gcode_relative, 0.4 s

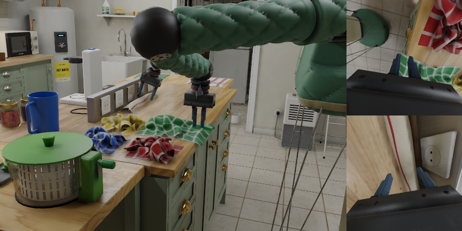R 939 -392 970, 34 0 -94, 94 1 34, 66. L 512 103 1002, 0 0 -100, 100 -1 0, 20. Base. Camera 218 1317 1400, 30 -91 -28, -95 -32 2

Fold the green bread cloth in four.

T1 G91 G1 X-8.3 Y0.5 Z21.7
T2 G91 G1 X-0.7 Y-0.1 Z0.4
